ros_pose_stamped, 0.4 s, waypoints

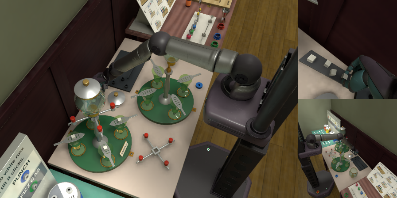R 747 31 25, 0 0 -100, 99 16 0, 5, tips 15 31 124, 16 60 126, 6 43 74, -10 40 66, -21 39 60. Base. Camera 70 818 1335, 25 -53 -81, -89 -45 2
pose: {position: {x: 0.7473, y: 0.0314, z: 0.0249}, orientation: {x: -0.646, y: -0.763, z: 0.001, w: 0.001}}
gripper: {position: 0.0055}
thumb: {thumb_x: 0.0154, thumb_y: 0.0312, thumb_z: 0.1243}
index: {index_x: 0.0161, index_y: 0.0600, index_z: 0.1259}
middle: {middle_x: 0.0063, middle_y: 0.0433, middle_z: 0.0740}
ring: {ring_x: -0.0100, ring_y: 0.0405, ring_z: 0.0662}
little: {little_x: -0.0215, little_y: 0.0391, little_z: 0.0599}
base: {forward: 0.0000, left: 0.0000, turn_left: 0.000}

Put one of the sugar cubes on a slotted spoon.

pose: {position: {x: 0.7473, y: 0.0314, z: 0.0249}, orientation: {x: -0.642, y: -0.767, z: 0.003, w: 0.000}}
gripper: {position: 0.0000}
thumb: {thumb_x: 0.0158, thumb_y: 0.0388, thumb_z: 0.1225}
index: {index_x: 0.0170, index_y: 0.0522, index_z: 0.1233}
middle: {middle_x: 0.0063, middle_y: 0.0433, middle_z: 0.0715}
ring: {ring_x: -0.0099, ring_y: 0.0405, ring_z: 0.0637}
little: {little_x: -0.0210, little_y: 0.0391, little_z: 0.0574}
base: {forward: 0.0000, left: -0.0007, turn_left: 0.000}
